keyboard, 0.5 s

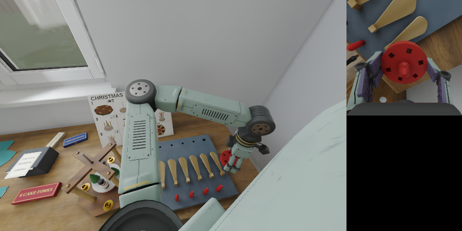R 255 491 242, 1 100 0, 38 0 93, 80. Base. Head -35 43. Camera 596, 0 68 73, 100 0 0

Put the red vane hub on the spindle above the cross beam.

> a102 r59 s2 e1 x8
